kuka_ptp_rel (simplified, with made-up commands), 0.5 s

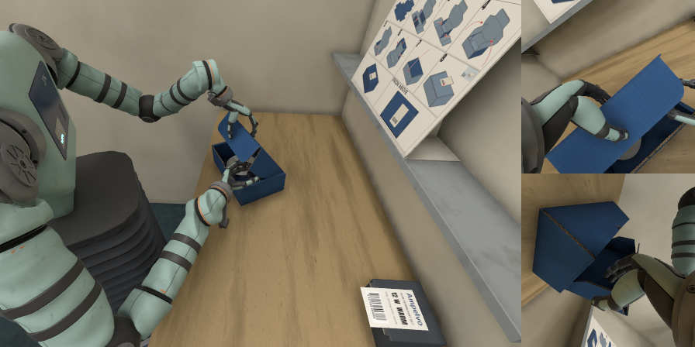R joints 7 33 -33 115 3 -14 -54, 477 -113 925, 100 -1 -8, 1 100 0, 40, tips 13 13 104, 18 66 106, 3 65 105. L joints 47 13 -27 101 64 -116 85, 504 6 982, -12 -23 -97, -99 14 8, 61, tips 13 -3 105, 18 -75 105, 3 -77 105. Torso joints 287. Base. Camera 238 -569 1405, 37 63 -68, 87 -48 3

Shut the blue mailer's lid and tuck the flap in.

R: PTP_REL {A1 -5.25, A2 8.75, A3 2.30, A4 7.59, A5 3.85, A6 -1.55, A7 3.74}
R: GRIP(39.7)
L: PTP_REL {A1 -1.95, A2 1.12, A3 -1.42, A4 2.22, A5 -5.79, A6 6.31, A7 -3.63}
L: GRIP(50.5)
L: SET_thumb({thumb_x -0.2, thumb_y -5.6, thumb_z -0.2})
L: SET_index({index_x 0.0, index_y 3.4, index_z -0.1})
L: SET_middle({middle_x 0.0, middle_y 1.4, middle_z -0.1})
